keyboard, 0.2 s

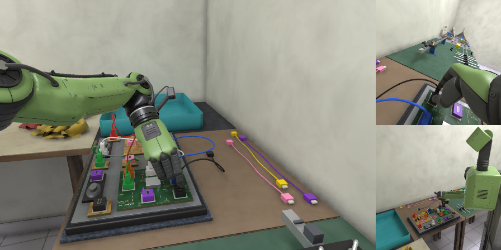R -25 284 476, 31 95 4, 26 -5 -96, 4, tips 15 34 124, 15 62 125, 7 45 63, -10 43 56. Base. Camera 359, 0 32 95, 100 1 0

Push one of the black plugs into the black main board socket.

> d1 f1 w2 k3 e4 j4 x4
